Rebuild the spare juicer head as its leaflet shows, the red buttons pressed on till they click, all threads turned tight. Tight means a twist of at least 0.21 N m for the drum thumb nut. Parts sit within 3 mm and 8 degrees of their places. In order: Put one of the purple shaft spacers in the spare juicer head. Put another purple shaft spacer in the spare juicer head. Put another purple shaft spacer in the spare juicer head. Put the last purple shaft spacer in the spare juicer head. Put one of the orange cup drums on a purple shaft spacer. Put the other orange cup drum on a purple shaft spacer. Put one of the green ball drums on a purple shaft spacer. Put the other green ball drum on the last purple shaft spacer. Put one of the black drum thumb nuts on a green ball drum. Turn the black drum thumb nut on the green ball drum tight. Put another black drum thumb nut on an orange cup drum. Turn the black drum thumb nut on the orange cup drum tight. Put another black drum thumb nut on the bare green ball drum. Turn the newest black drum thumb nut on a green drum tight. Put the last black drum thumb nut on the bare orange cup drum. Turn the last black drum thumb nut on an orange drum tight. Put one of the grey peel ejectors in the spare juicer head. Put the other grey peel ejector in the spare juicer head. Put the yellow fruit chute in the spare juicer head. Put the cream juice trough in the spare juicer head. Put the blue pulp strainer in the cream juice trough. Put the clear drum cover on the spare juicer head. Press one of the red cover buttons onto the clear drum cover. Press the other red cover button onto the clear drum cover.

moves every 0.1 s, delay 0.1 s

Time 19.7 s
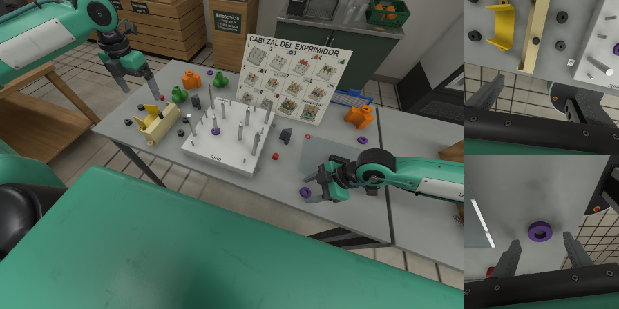C557 R565637298460591506486500401065e657549247 L426584363500600500595500469110e356548304

R500506499500500500500
hold
hold
R500499499500500500460
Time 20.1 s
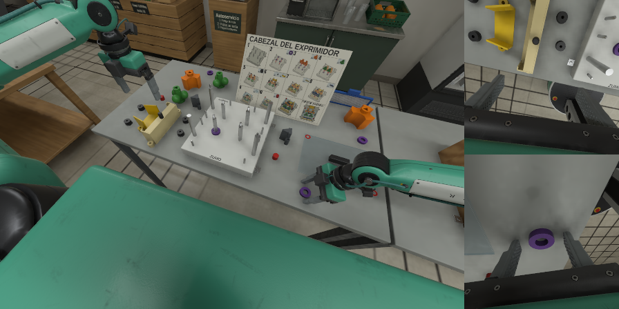C557 R565639299460591505486499401065e657550248 L426584363500600500595500469110e356548304

R500499499500500500460
R501500499500500500460
R501500499500500500464
hold
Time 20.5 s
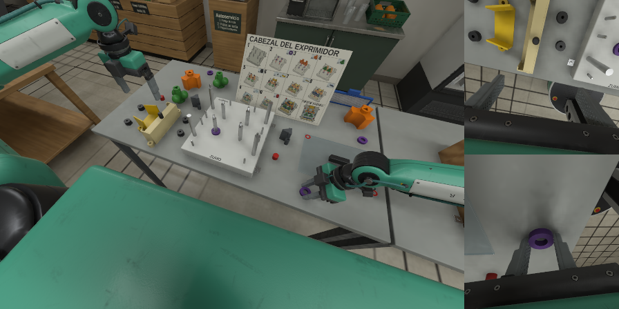C557 R565639299460591505486499401035e657550248 L426584363500600500595500469110e356548304

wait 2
R499491499
R498480500
R492469506501497500500
R485463512500493500500
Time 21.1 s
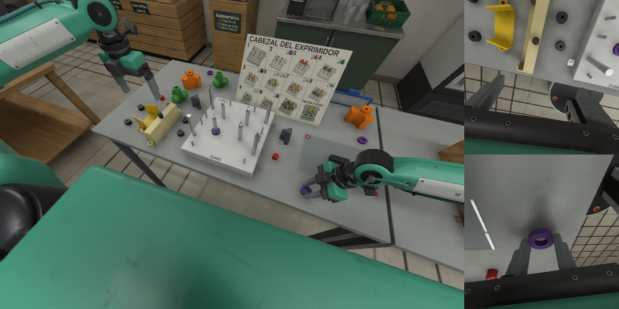C557 R564633299460591505486499401035e656546247 L426584363500600500595500469110e356548304

R479461518500490500500e487480528
R475462522500489501500e483480533
R472464523500489501500
R471466523500488500500
